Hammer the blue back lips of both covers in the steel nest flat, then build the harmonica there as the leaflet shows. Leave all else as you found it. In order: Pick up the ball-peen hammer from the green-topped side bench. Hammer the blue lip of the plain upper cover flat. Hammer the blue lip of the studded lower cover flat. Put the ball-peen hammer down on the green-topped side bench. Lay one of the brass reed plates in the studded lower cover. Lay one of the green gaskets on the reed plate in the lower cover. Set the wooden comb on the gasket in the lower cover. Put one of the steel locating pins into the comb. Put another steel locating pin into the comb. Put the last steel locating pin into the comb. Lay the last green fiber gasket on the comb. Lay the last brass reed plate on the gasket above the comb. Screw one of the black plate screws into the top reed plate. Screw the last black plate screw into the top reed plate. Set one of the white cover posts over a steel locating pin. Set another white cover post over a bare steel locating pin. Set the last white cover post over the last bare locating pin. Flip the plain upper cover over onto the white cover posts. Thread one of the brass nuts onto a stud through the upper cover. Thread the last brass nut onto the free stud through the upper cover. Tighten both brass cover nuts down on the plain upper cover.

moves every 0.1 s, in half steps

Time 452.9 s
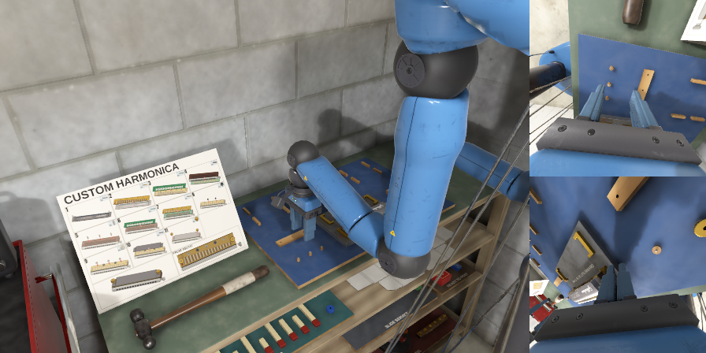C531 R598680501452588500588548500007e667629432 L521669458499600500449500586047e564632394

R513462506
R512450503
R504444500498502499500
R493448497489508499500
R478460494478516501500 L504500502501500498495
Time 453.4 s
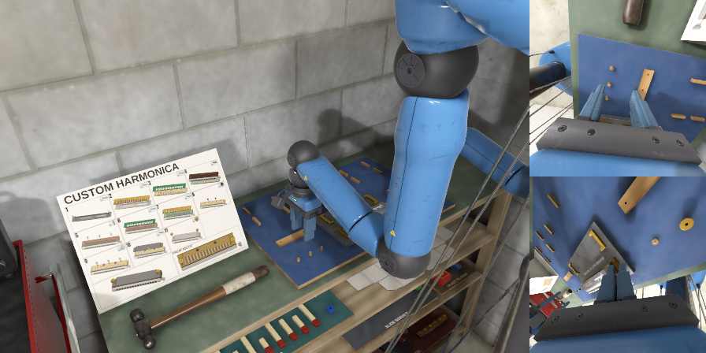C531 R600668501452588499588548498007e665630433 L521669458499600500449500586047e564632394

R464480492470526499500 L520494514504500491500
R459498489463530498500 L537488529510500483500
R457504488461532499500 L555484543516500475500
R457504488461532499500 L566480551520500467495
R458504487461532499500 L573476552522500464500
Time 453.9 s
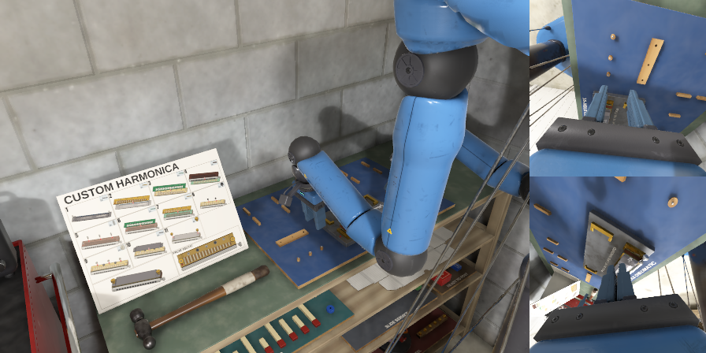C531 R590665499451586484583540461007e660631443 L531666466515599509449500586037e563632396

R457504488461532499500 L573474552522500464495
R457504488461534499500 L572474554522500464500
R455504488461534499500 L572474554522500464495
R456502490461532499500 L572474554522498464500
R458502491462530500500 L567474549521498466500
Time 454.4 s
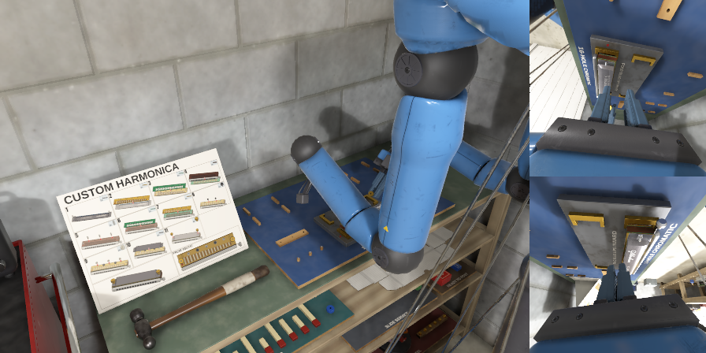C531 R576666495444576468563514423007e656632450 L553659482548583529449500586027e562632398

R466502493470524499500 L551480537515500474500
R476500495478518499500 L533486524510500483500
R488500497488510501500 L519492516507500490500
L510496507505500494497
L505498503
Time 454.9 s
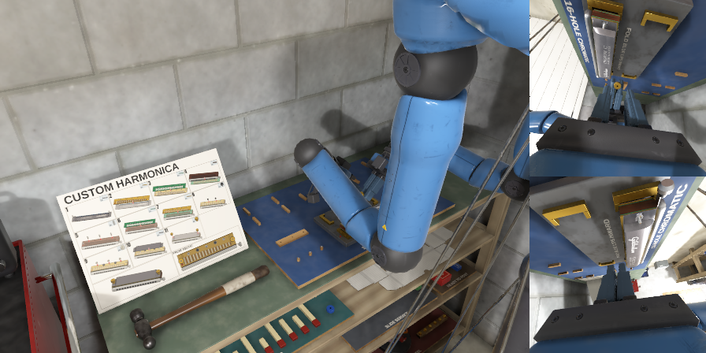C531 R570667494439570463551500414007e655632452 L561655489560571536449500586027e562632398

hold
hold
hold
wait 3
L509510504
L519520511
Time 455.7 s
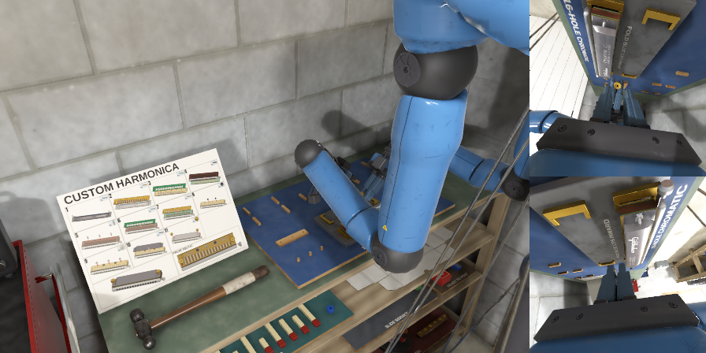C531 R570667494439570464551500414007e655632452 L562656489560571536449500586024e562632398

L524524514501500498500
L523522513
L518518509
L513512506
L508510506
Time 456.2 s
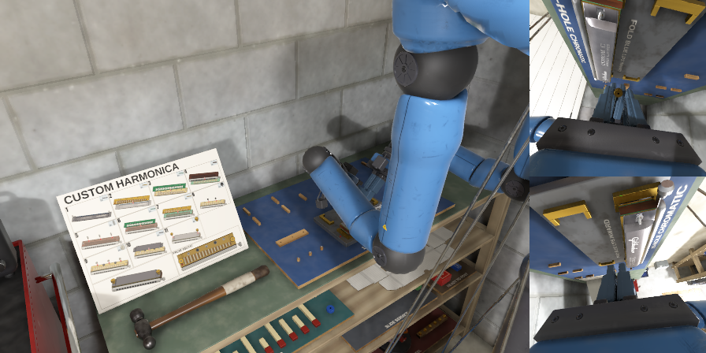C531 R571667494439570464551500414007e655632452 L568662492561570537449500586024e562632397

L507508503
L505504503
hold
hold
L500500500500500500495
hold
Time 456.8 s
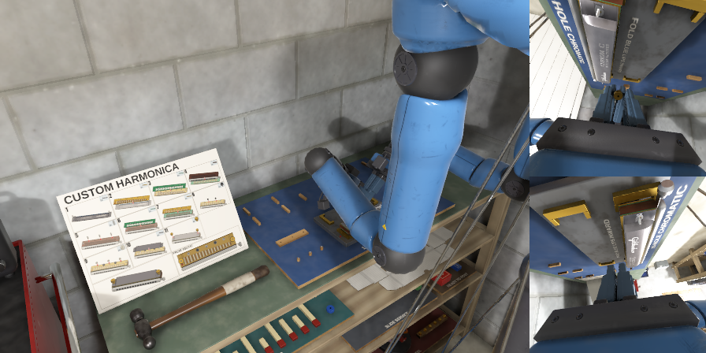C531 R570667494439570464551500414007e655632452 L569663493561570537449500586024e562632397

hold
hold
L500498500500500500495
hold
L501498498500500500495
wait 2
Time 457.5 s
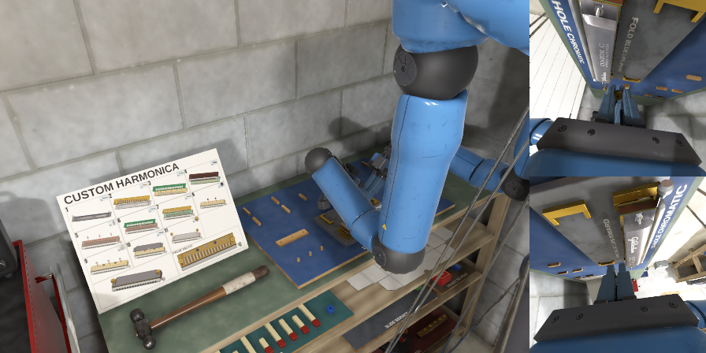C531 R571667494439570463551500414007e655632452 L569663493561570537449500586015e562632397

L500500500
hold
hold
R500500500500500500517
hold
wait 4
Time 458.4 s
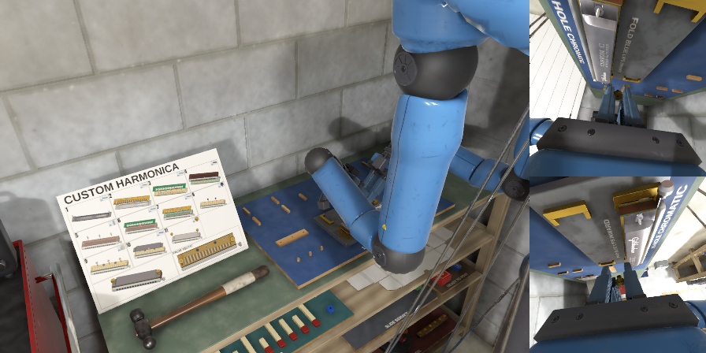C531 R571667494439570463551500414024e655632452 L569663493561570537449500586015e562632398

hold
hold
R517496510
R537494520503498499500
R548496520509486495500
R551500518518474491500 L499500497497500501500
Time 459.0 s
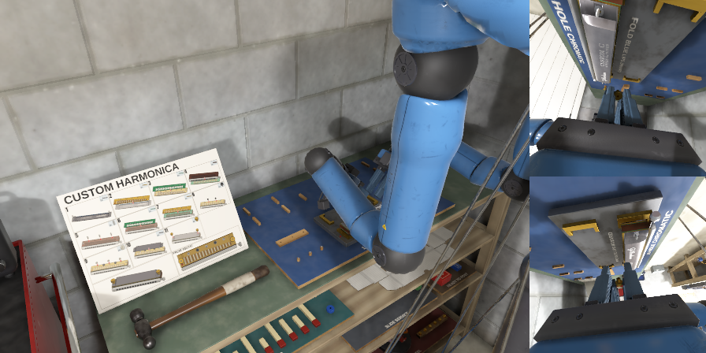C531 R579666498443573463557503418024e655632452 L569663493561570536449500586015e562632398

R560504517526462488500 L494502495492500512500
R568506519533454487500 L486502493485500528500
R573504523537450487500 L476504486475500544500
R577504525542448487500 L467506480466500557500
R577506525544448487500 L462504478460498570500
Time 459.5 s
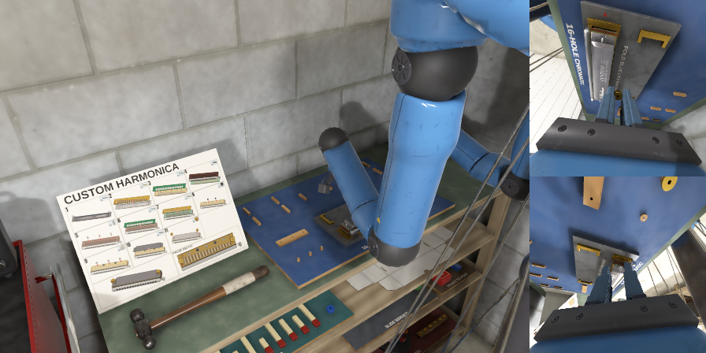C531 R598668504468590472588517455024e654632453 L562665489529594518449499586015e561631402

R577506525544448486500 L461498475461490572500
R578504528543450483500 L475496477472458544500
R575506529538450480500 L491500481487424514500
R569520528526454477500 L499502479497408501500
R561534526518460475500 L502502481499406497500
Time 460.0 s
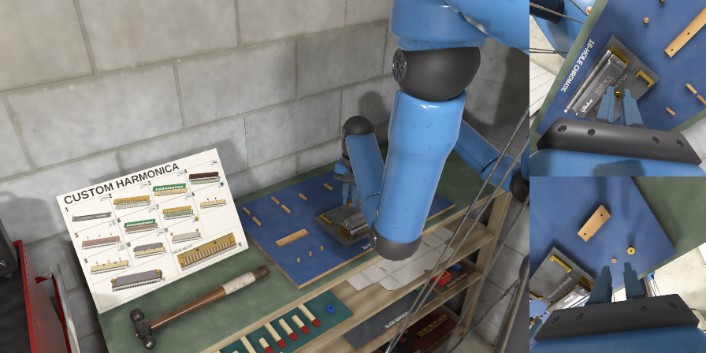C531 R617670511490599493600510500024e658632447 L558664484499600504414497551015e563631406

R544534523513470482500 L504502482500406496500
R527526517511480490500 L503504484500406496500
R514516509 L503504484500406496500
R505504503503498499500 L504502482502406496500
L504502482502406496500
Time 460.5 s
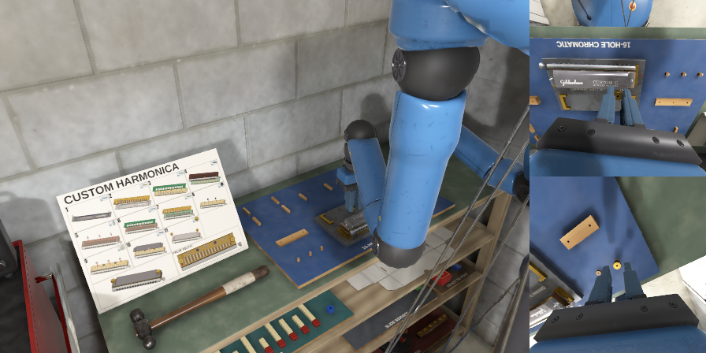C531 R624676515500600500599500517024e659632445 L559665478499600504410501456015e563632401

L502502481500406496500
L499502488500406496500
L494502493497404496500
L492502494497404496500
L492502494499406497500
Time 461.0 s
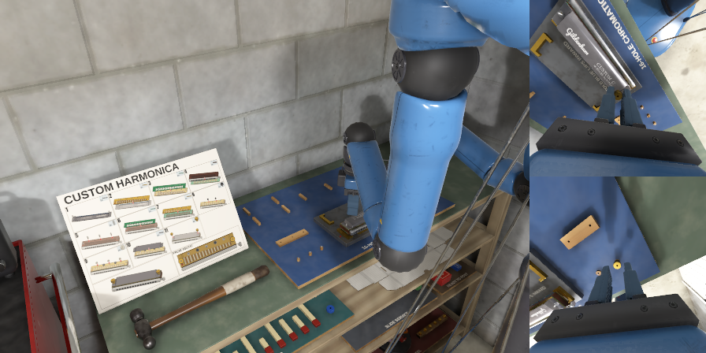C531 R624676515500600500599500517024e659632444 L558666476500600502480502402015e563632398

L492502494501406498500
L492502494501406498500
L494502495499406497500
L494500495498406499500
L491500496498406499500
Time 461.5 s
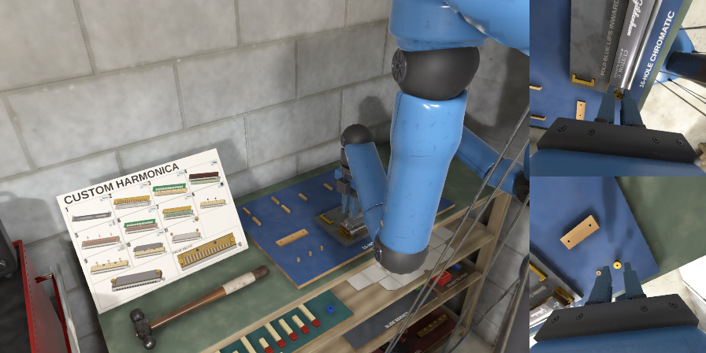C531 R624676515500600500599500517024e659632444 L556666474500600502564502424015e563632397

L491502496501408498500
L493502497501418498500
L495502496500430500500
L497500496500452500500
L496500498500470500500
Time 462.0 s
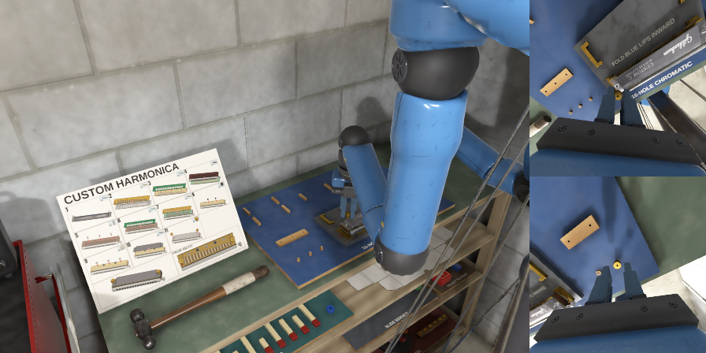C531 R624676515500600500599500517024e659632445 L554667473499600502597501477015e563632396

L498500499500484500500
L500500500500492500500
hold
hold
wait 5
L500502500
